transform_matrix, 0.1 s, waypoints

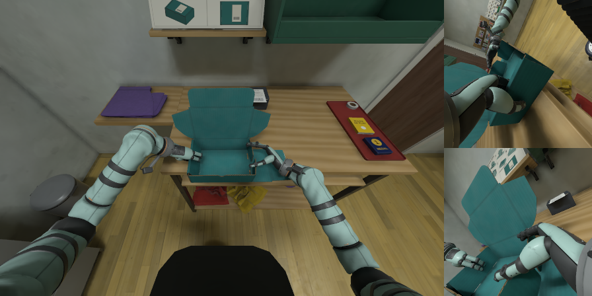R 476 -106 857, -1 99 -13, 100 2 9, 78, tips 17 -5 105, 18 85 106, 6 86 106. L 479 128 820, 31 -1 -95, -1 100 -2, 22, tips 13 -39 103, 18 -74 105, 4 -74 105. Base. Head 0 43. Camera 166 -1 1313, 60 0 -80, 0 -100 0
right matrix: -0.092 0.996 -0.008 0.476 0.132 0.020 0.991 -0.106 0.987 0.090 -0.133 0.857; gripper: 0.078; thumb: 0.017 -0.005 0.105; index: 0.018 0.085 0.106; middle: 0.006 0.086 0.106
left matrix: -0.951 -0.014 0.310 0.479 -0.019 1.000 -0.014 0.128 -0.310 -0.019 -0.951 0.820; gripper: 0.022; thumb: 0.013 -0.039 0.103; index: 0.018 -0.074 0.105; middle: 0.004 -0.074 0.105
base: 0.000 0.000 0.000
head: 0.001 0.747

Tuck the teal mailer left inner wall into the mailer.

right matrix: -0.100 0.995 -0.011 0.476 0.136 0.025 0.990 -0.105 0.986 0.098 -0.138 0.853; gripper: 0.080; thumb: 0.013 -0.007 0.104; index: 0.017 0.085 0.106; middle: 0.003 0.086 0.106
left matrix: -0.951 -0.014 0.310 0.480 -0.033 0.998 -0.055 0.129 -0.308 -0.063 -0.949 0.820; gripper: 0.000; thumb: 0.017 -0.067 0.084; index: 0.017 -0.047 0.101; middle: 0.004 -0.061 0.103
base: 0.000 0.000 -0.001
head: -0.011 0.738
